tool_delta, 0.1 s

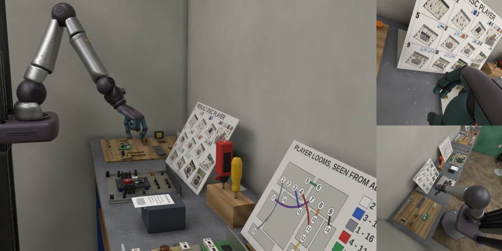R -215 406 1691, 2 100 1, 97 -2 -24, 32, tips 15 23 125, 24 70 125, 6 70 125, -10 40 66, -21 39 59. Base. Camera 1368, 0 21 98, 100 -1 0

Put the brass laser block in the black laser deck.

R567477498501501465501t500500500i500500500m500500500r500500500l500500500 B500500500
